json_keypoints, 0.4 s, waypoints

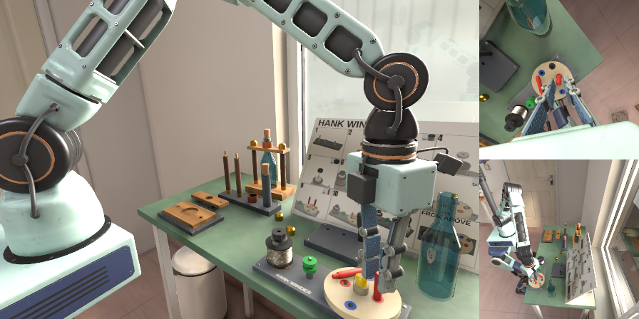R 313 -420 868, 1 0 -100, -57 -82 0, 21. Base. Camera -71 -485 1157, 73 62 -27, 63 -77 -8
{"arm": {"points": [312.5, -419.6, 987.8, 325.2, -402.9, 867.9, 301.7, -436.4, 867.8]}, "base": [0.0, 0.0, 0.000]}

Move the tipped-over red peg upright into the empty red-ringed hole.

{"arm": {"points": [323.4, -410.8, 1010.5, 336.3, -394.4, 890.6, 312.2, -427.5, 890.5]}}
